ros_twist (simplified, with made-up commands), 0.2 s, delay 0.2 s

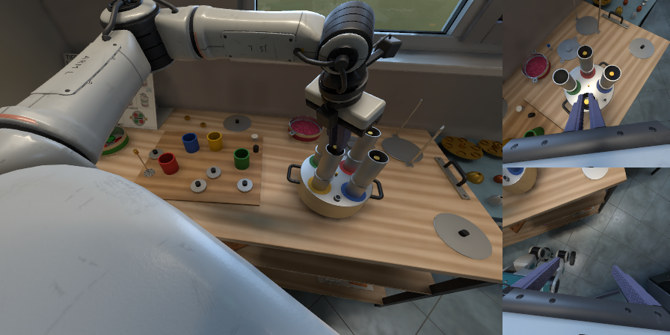R 270 -349 305, 0 0 -100, 0 -100 0, 128. L 538 80 252, 42 -13 -90, -31 -95 0, 12. Base. Head 36 49. Camera 134 46 558, 53 39 -75, 59 -81 0

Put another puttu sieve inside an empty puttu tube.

right_twist: {linear: {x: 0.000, y: 0.000, z: 0.000}, angular: {x: 0.00, y: 0.00, z: 0.00}}
right_gripper: {position: 0.128}
left_twist: {linear: {x: 0.000, y: 0.000, z: 0.000}, angular: {x: 0.00, y: 0.00, z: 0.00}}
left_gripper: {position: 0.000}
cmd_vel: {linear: {x: 0.000, y: 0.000}, angular: {z: 0.00}}
head: {pan: 0.00, tilt: 0.00}
